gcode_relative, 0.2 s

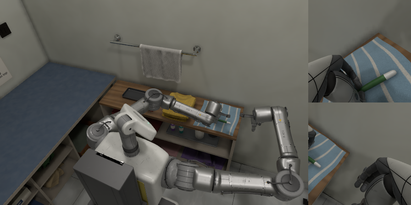R 602 -438 111, 0 0 -100, 100 2 0, 34, tips 14 26 134, 25 76 136, 6 76 136, -11 76 131. L 664 -219 6, 0 -1 -100, -99 -11 0, 0, tips 18 -41 122, 19 -63 123, 7 -48 70, -11 -46 62. Base. Camera -397 -423 1161, 62 39 -68, 46 -89 -9

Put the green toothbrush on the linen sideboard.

T1 G91 G1 X0.0 Y0.0 Z0.0 A0.0 B0.0 C0.0 S34.0
T2 G91 G1 X0.1 Y-0.2 Z1.1
T2 M100 (thumb) -0.2 1.1 0.1
T2 M100 (index) -0.1 -1.1 0.2
